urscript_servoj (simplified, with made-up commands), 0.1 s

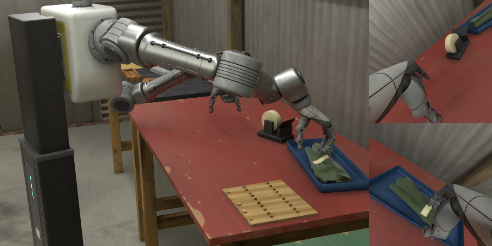R joints 38 78 -61 110 45 -61 80, 602 -464 76, -13 6 -99, 89 -42 -15, 54, tips 13 16 134, 25 85 135, 7 86 135, -12 87 131. L joints 30 15 -36 108 15 -86 29, 625 56 75, 0 0 -100, -93 36 0, 65, tips 10 5 133, 16 -107 136, 7 -47 80, -11 -44 71. Torso joints 751. Base. Camera -512 -1650 680, 46 83 -31, 87 -50 -4
right: servoj([0.6648, 1.3572, -1.0586, 1.9163, 0.7805, -1.0722, 1.3933])
right: rq_move(123)
right: set_thumb([0.013, 0.016, 0.134])
right: set_index([0.025, 0.085, 0.135])
right: set_middle([0.007, 0.086, 0.135])
right: set_ring([-0.012, 0.087, 0.131])
left: servoj([0.5157, 0.2698, -0.6205, 1.8858, 0.2596, -1.5043, 0.5070])
left: rq_move(94)
left: set_thumb([0.010, 0.005, 0.133])
left: set_index([0.016, -0.107, 0.136])
left: set_middle([0.007, -0.047, 0.080])
left: set_ring([-0.011, -0.044, 0.071])
set_torso([0.751])
set_base([0.000, 0.000, 0.0000])

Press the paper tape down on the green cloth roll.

right: servoj([0.6404, 1.3303, -1.0664, 1.9097, 0.7427, -1.0686, 1.4148])
right: rq_move(124)
right: set_thumb([0.013, 0.015, 0.134])
right: set_index([0.025, 0.086, 0.135])
right: set_middle([0.007, 0.085, 0.135])
left: set_thumb([0.009, 0.005, 0.133])
left: set_index([0.016, -0.107, 0.135])
left: set_ring([-0.011, -0.043, 0.071])
set_base([0.000, 0.000, 0.0002])
